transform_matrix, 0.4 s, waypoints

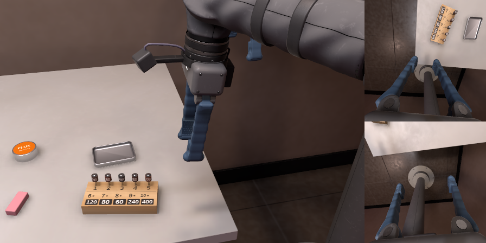R 389 -148 254, 0 0 -100, 0 -100 0, 124. L 581 95 191, 11 -2 -99, -12 -99 1, 44. Camera 730 565 566, -23 -80 -56, -96 27 0
right matrix: 1.000 0.000 0.000 0.389 0.000 -1.000 -0.002 -0.148 0.000 0.002 -1.000 0.254; gripper: 0.124
left matrix: 0.987 -0.119 0.107 0.581 -0.118 -0.993 -0.018 0.095 0.108 0.005 -0.994 0.191; gripper: 0.044

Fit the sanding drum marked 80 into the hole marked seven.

right matrix: 1.000 0.000 0.000 0.389 0.000 -1.000 0.000 -0.148 0.000 0.000 -1.000 0.254
left matrix: 0.940 -0.239 0.243 0.714 -0.231 -0.971 -0.061 -0.008 0.251 0.001 -0.968 0.114; gripper: 0.030
